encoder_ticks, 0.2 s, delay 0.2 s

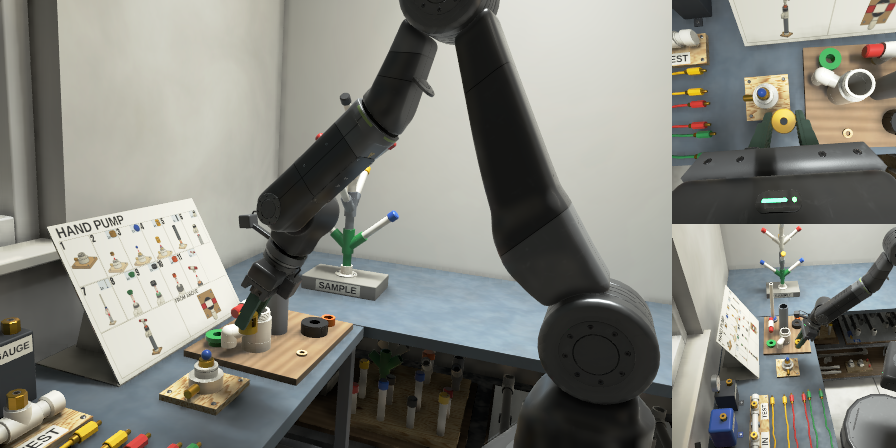R joints -20 36 99 11 19 -17, 572 136 134, 41 21 -89, 47 -88 0, 32. Torso joints 470. Base. Camera -146 614 476, 72 -67 -20, -67 -74 6
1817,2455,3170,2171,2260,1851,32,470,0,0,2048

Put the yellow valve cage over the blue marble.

1751,2500,3117,2069,2256,2015,0,470,0,0,2048
